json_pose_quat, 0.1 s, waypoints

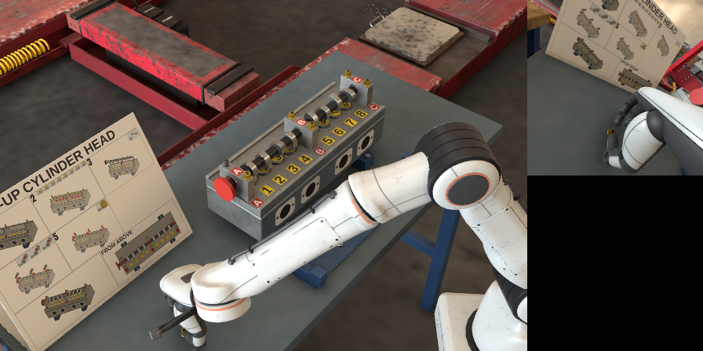R 683 13 12, 0 0 -100, 55 -84 0, 11, tips 25 43 155, 25 89 157, 9 62 105, -14 57 94, -30 56 84. Base. Camera 478 805 1178, 5 -73 -68, -100 -7 0
{"arm": {"position": [0.683, 0.013, 0.012], "rotation": [0.001, -0.959, -0.285, 0.002], "gripper": 0.011, "thumb": [0.025, 0.043, 0.155], "index": [0.025, 0.089, 0.157], "middle": [0.009, 0.062, 0.105], "ring": [-0.014, 0.057, 0.094], "little": [-0.030, 0.056, 0.084]}, "base": [0.000, 0.000, 0.000]}

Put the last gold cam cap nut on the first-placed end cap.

{"arm": {"position": [0.684, 0.013, 0.002], "rotation": [0.001, -0.959, -0.285, 0.001], "gripper": 0.007, "thumb": [0.025, 0.044, 0.155], "index": [0.026, 0.083, 0.157], "ring": [-0.014, 0.058, 0.093]}}
